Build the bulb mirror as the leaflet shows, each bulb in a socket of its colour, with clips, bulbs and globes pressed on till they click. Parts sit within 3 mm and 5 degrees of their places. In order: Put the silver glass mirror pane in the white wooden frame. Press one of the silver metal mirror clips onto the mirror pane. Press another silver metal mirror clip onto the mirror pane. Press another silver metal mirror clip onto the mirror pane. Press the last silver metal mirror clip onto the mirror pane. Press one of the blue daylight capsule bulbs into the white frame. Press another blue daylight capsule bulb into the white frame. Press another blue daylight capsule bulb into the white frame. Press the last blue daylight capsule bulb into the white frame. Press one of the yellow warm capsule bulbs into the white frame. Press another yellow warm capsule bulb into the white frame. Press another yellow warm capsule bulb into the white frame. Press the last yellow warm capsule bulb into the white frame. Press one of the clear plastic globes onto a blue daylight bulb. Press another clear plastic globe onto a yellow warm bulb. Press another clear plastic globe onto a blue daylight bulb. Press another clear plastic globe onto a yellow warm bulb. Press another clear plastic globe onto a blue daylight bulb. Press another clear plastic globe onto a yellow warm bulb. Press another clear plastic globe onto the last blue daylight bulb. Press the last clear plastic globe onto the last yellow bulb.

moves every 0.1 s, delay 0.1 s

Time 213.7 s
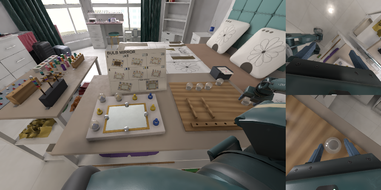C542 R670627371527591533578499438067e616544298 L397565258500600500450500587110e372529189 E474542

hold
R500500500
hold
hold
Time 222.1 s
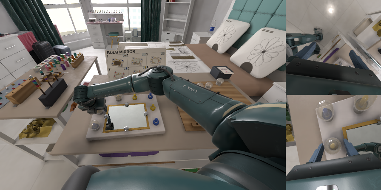C542 R440622352495591542600501510064e515554328 L397564258500600500450500587110e372529189 E474542

hold
R501490500
R501479499
R504469498
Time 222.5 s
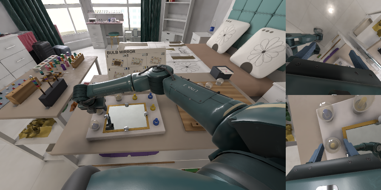C542 R440619352495591542600501509064e516553328 L397564258500600500450500587110e372529189 E474542

R506465496
R506469495
R504479496
R502490499
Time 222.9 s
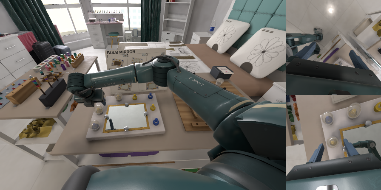C542 R442606350495591542600501510064e518546331 L397564258500600500450500587110e372529189 E474542

R501497500
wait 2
B499499501
B498496502
B495491504
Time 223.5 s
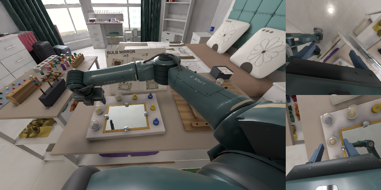C542 R442604350495591542600501509064e519545331 L397564258500600500450500587110e372529189 E474542

B492485507
B489481509
B487477511
B485473513
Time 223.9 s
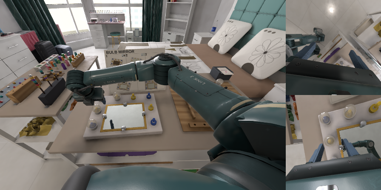C542 R442604350495591542600501509064e519545331 L397564258500600500450500587110e372529189 E474542

B484469515
B482466516
B481464517
B480463518
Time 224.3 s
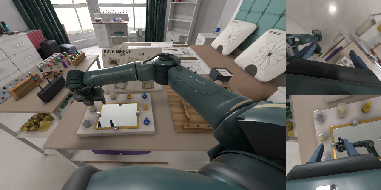C542 R442605350495591542600501509064e519545331 L397564258500600500450500587110e372529189 E474542

B479462519
B479461519
B479461519
B480463518
